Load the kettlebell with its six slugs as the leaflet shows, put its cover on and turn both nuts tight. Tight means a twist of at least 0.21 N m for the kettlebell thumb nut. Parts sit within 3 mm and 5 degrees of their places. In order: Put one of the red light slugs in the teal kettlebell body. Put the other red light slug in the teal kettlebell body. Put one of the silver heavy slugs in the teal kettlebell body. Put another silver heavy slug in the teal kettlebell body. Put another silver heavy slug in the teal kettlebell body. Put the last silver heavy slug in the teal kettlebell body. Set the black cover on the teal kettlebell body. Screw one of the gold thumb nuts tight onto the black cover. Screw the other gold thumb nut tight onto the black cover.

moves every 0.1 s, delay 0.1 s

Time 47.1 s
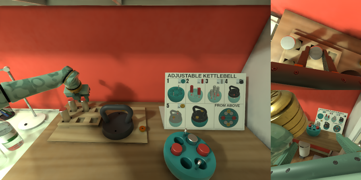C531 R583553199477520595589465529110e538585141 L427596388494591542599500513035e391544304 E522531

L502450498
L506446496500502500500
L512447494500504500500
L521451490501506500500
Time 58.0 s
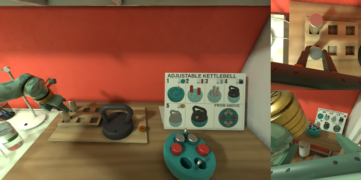C531 R583553199477520595589465529110e538585141 L408599367509591540598500479035e374542279 E522531

L501463499
L503453499500501500500
L508446497500503499500
L514447494501505499500
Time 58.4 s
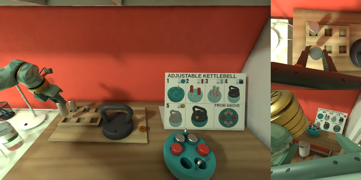C531 R583553199477520595589465529110e538585141 L410581367510592539597500477035e374541280 E522531

L524453489501508500500
L534461485501512500500
L543472482501515499500
L547482480501517499500
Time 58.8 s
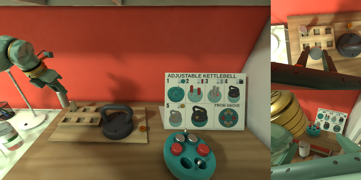C531 R583553199477520595589465529110e538586141 L423565361516591538592500461035e376539283 E522531

L549490478500518500500
L550495477500518500500
L550497476500518499500
L550497476500518499500e510498517
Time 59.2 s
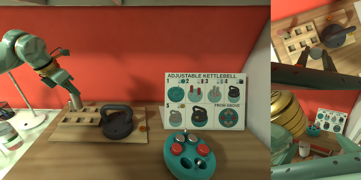C531 R583553199477520595589465529110e538585141 L444563351525591532579500438035e379540289 E522531

L550497476500518500500e512496519
L549497476501518500500
L549497476500518500500
L549497476500518500500
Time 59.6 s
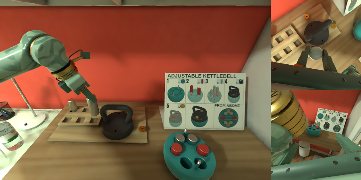C531 R583553199477520595589465529110e538586141 L465563341533591524560500420035e386538299 E522531

L550497476500518499500
L550497476500518499500
L549497476500518500500
L548497476500518500500e534495525
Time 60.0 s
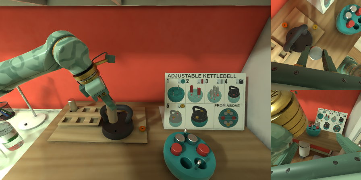C531 R583553199477520595589465529110e538586141 L487563331538591515536500407035e399538311 E522531

L548497476500518499500e537495523
L549497476501518499500e541496522
L549498475501518499500e544497520
L548498475500518500500
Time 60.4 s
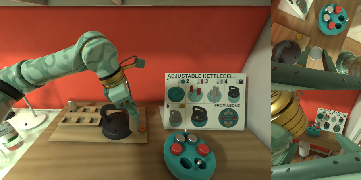C531 R583553199477520595589465529110e537586141 L508563321541591504510500401035e416536320 E522531

L548497476500518500500
L548497476500518499500
L547497476500518499500
L547498476500518499500
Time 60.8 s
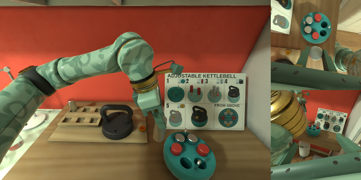C531 R583553199477520595589465529110e537586141 L528563311540591493483499401035e438535325 E522531

L545501477500516499500
L540506480501513499500
L529510486501508499500
L517510491500504500500
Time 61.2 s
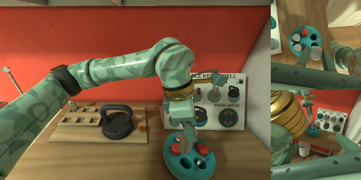C531 R583553199477520595589465529110e537586141 L545567302538591485465500406035e455535325 E522531

L507505496
hold
L499498500500500499500
hold
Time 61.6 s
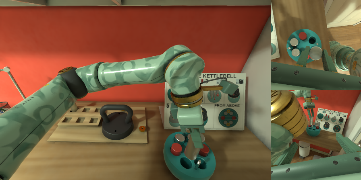C531 R583553199477520595589465529110e537586141 L547569302538591485463500407035e457537325 E522531

L499499499
L499507499
L499517499500500499500
L499523499
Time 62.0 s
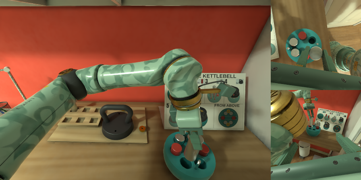C531 R583553199477520595589465529110e537586141 L547573301539591485463500407035e456539325 E522531

L499523499
L499518499
L499514500
L499518499
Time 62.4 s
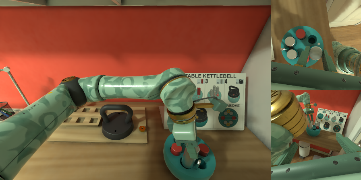C531 R583553199477520595589465529110e537586141 L547582301539591485463500407035e456545325 E522531

L500525499
L499527500
L499526499
L499519499
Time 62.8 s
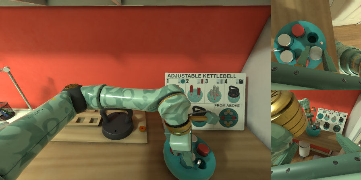C531 R583553199477520595589465529110e537586141 L547595301539591485463500407035e455552325 E522531

L499511499
L499503499
hold
hold
L499498500500500500500
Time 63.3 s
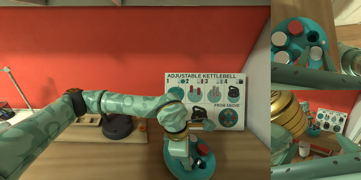C531 R583553200477520595589465529110e537586141 L547598301540591485463500407035e454554325 E522531

hold
hold
hold
L499498500500500500500
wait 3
L499498500500500500510
L500499499500500500509
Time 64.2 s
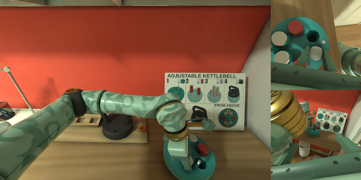C531 R583553199477520595589465529110e537586141 L547598301540590485463500407045e454554325 E522531

L500500499
L500495500
L500485500
L498471500
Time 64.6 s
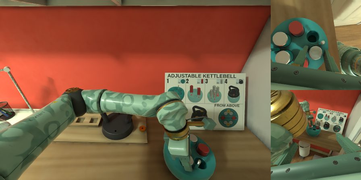C531 R583553199477520595589465529110e537586141 L547595301540590484463500407044e454552325 E522531

L495459502500498501500
L487458509500493501500
L476466517500487500512
L467478522500484500500
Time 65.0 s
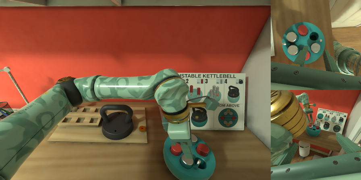C531 R583553200477520595589465529110e537586141 L541578305541591489473500404055e449543326 E522531

L463490524500482500500
L463498525500481500500
L463501525500481500500
L462500525500481501500
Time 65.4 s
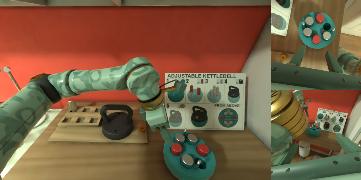C531 R583553199477520595589465529110e537586141 L523576317543590502505500400056e431542325 E522531

L462500524500481501500
L462500524500481500500
L462500525500481500500
L462500525500481501500
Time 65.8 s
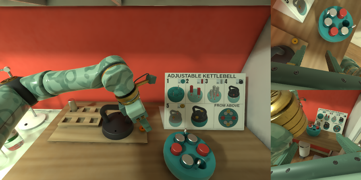C531 R583553199477520595589465529110e538586141 L508576327541590513530500404056e415542320 E522531

L462500524500481501500
L462500524500481500500
L461499525501481500500
L461500524500481501500
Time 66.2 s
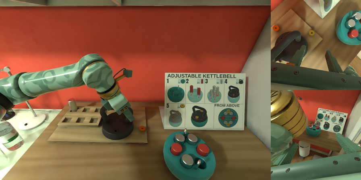C531 R583553199477520595589465529110e538586141 L492576338536590524556500417056e402542313 E522531

L461500524500481501500
L462500524500481501500
L461499524501481501500
L461500524501481500500
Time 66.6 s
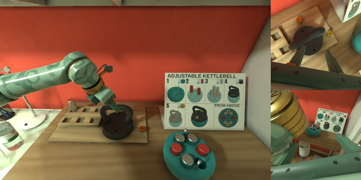C531 R583553199477520595589465529110e538586141 L475576348527590533577500436056e393542306 E522531

L461500524500481500500
L461499524500481500500
L461499524501481501500
L460500523500481501500
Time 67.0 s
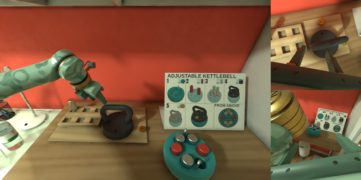C531 R583553199477520595589465529110e538586141 L457576359517590540592500461056e388542301 E522531

L460500523500481500500
L460500523501481500500
L461499523501481501500
L461499523500481501500
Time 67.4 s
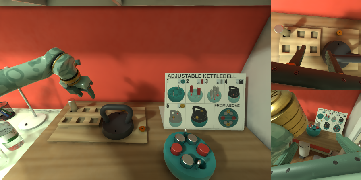C531 R583553199477520595589465529110e538586141 L440576369505590543599500488056e385542298 E522531

L461500523500481501500
L459504523501482501500
L457509524501483500500
L458516524501486500500
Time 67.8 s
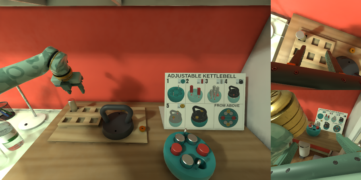C531 R583553199477520595589465529110e537586141 L422578380493590542599500516056e385542298 E522531

L462523522500490501500
L471523518500495501500
L481519512501498500500
L490511506
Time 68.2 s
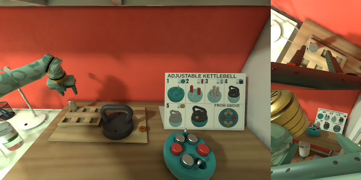C531 R583553199477520595589465529110e538586141 L408588388489590541597500526056e386545299 E522531

L497504502
hold
hold
hold
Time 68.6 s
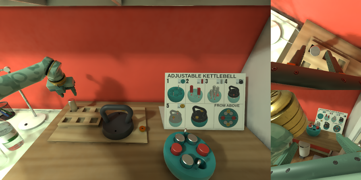C531 R583553199477520595589465529110e538586141 L408589388489590542597500525056e386545299 E522531

hold
hold
L501499500
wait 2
L500501500500500500497
L500507501
L500514502e501501501
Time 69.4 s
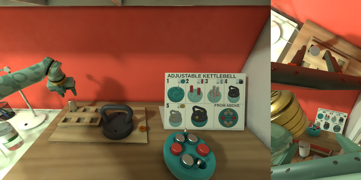C531 R583553200477520595589465529110e538586141 L408590388489590542597500526053e386546299 E522531

L500518501e501500502
L499519500
L499517500
L500513500
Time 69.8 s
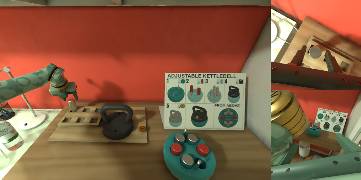C531 R583553199477520595589465529110e538586141 L408598389489590542597500526053e386546299 E522531

L501507500
hold
hold
L500499499500500500476
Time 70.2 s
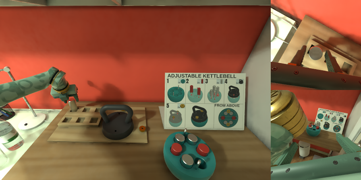C531 R583553199477520595589465529110e538586141 L408600389489590542597500525053e386547299 E522531

hold
hold
hold
L500498500
L500489500500500500492
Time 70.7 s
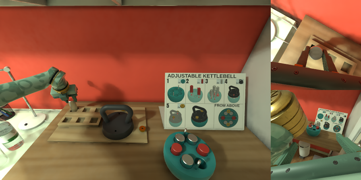C531 R583553199477520595589465529110e538586141 L408600388489590542597500525035e386547299 E522531

L500478500
L501462500
L502450499
L507445496501502500500
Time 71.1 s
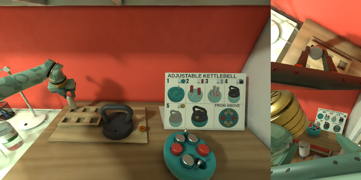C531 R583553199477520595589465529110e538586141 L408586388489591541597500526035e386544299 E522531

L512446494501504500500
L521450490501506500500
L529456485501508500500
L537466480501510500500
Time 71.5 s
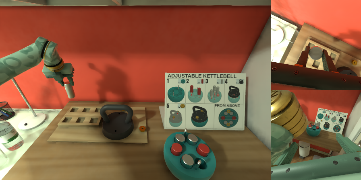C531 R583553199477520595589465529110e538586141 L418564383493590542599501515035e387539300 E522531

L542475477500512500500
L546484475500513500500
L548490473500514499500
L548495472500514499500
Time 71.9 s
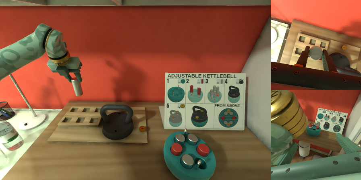C531 R583553199477520595589465529110e538586141 L438559372502591543600500496035e389537302 E522531

L548497473500514500500
L548497473501514500500
L549497472500514500500
L548497471500514500500e514494512
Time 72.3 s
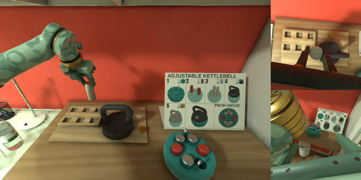C531 R583553199477520595589465529110e538586141 L456559362509590542598501478035e393537306 E522531

L548497472500514500500
L548497472500514499500
L548498472500514499500
L548498472500514500500
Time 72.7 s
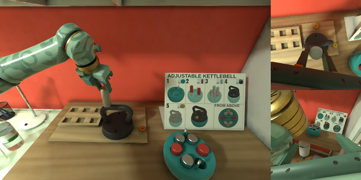C531 R583553200477520595589465529110e537586141 L476560350518590539591500459035e401535312 E522531

L548497471501514500500
L548497471501513500500
L547497472500514500500
L548497472500514499500
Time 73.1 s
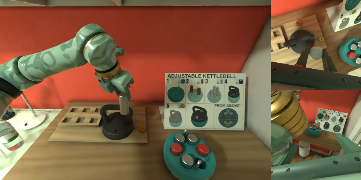C531 R583553200477520595589465529110e537586141 L497560339524591535581501441035e415534320 E522531

L548497472500514499500
L547498471500514500500
L547497471500514500500
L547497471501514499500
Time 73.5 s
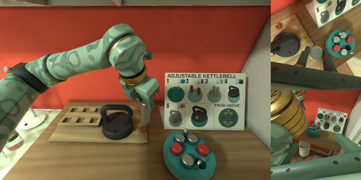C531 R583553200477520595589465529110e537586141 L517560327531591528567500426035e433532325 E522531

L547497472501514499500
L547498471500514499500
L547497471500514499500
L547498471500514499500
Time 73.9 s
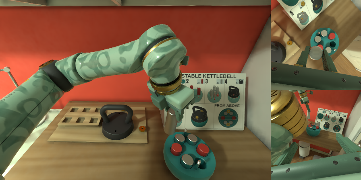C531 R583553200477520595589465529110e537586141 L538560315537591521550500414035e452531325 E522531

L546500472501513499500
L541509474501511500500
L534516478500509500500
L522519485500506499500
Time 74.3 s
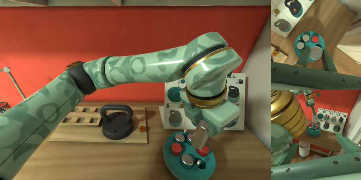C531 R583553200477520595589465529110e537586141 L555564304539591515535501406035e469533322 E522531

L512516492
L504508497
hold
hold
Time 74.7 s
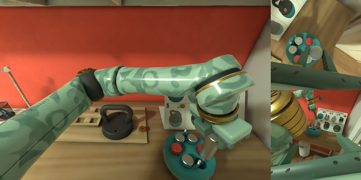C531 R583553200477520595589465529110e537586141 L559569302540590515533500406035e472536321 E522531

L499498499
hold
L499503499
L499513498500500499500
L499521498e498520502
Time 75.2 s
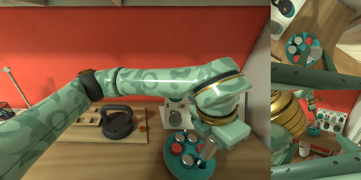C531 R583553200477520595589465529110e537586141 L559572302541590515533500406035e471538322 E522531

L499523499e498521501
L499520499499500500500e497516501
L499515499e498511500
L499516499e498511500
